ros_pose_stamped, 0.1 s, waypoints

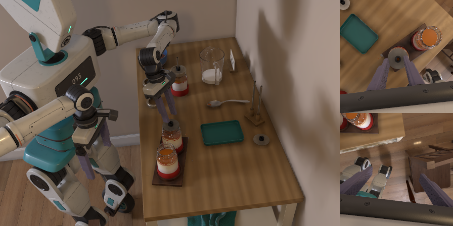R 340 -189 261, 0 0 -100, 20 -98 0, 128. L 421 146 189, 23 -3 -97, -14 -99 0, 40. Base. Camera 958 -762 1163, -37 64 -67, 89 44 -8
right_pose: {position: {x: 0.3397, y: -0.1895, z: 0.2614}, orientation: {x: -0.995, y: -0.103, z: 0.000, w: 0.000}}
right_gripper: {position: 0.1280}
left_pose: {position: {x: 0.4210, y: 0.1457, z: 0.1891}, orientation: {x: 0.991, y: -0.069, z: 0.118, w: 0.008}}
left_gripper: {position: 0.0395}
base: {forward: 0.0000, left: 0.0000, turn_left: 0.000}

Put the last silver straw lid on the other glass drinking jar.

right_pose: {position: {x: 0.3396, y: -0.1897, z: 0.2614}, orientation: {x: -0.995, y: -0.102, z: -0.002, w: 0.002}}
left_pose: {position: {x: 0.4300, y: 0.1542, z: 0.1914}, orientation: {x: 0.991, y: -0.072, z: 0.114, w: 0.012}}
base: {forward: 0.0000, left: 0.0000, turn_left: 0.001}
